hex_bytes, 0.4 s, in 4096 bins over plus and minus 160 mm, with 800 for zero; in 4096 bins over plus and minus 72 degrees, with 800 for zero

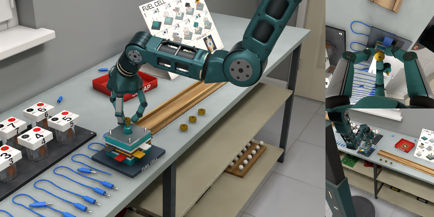R -103 645 1134, 0 100 0, 69 0 -72, 24, tips 0 -20 153, 18 11 153, -17 10 153. Base. Camera 744, 0 48 88, 100 0 0

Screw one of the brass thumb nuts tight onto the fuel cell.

7F58038027FE7FBB6EF8980086E7D17857C07BE8937AD7B8800800800
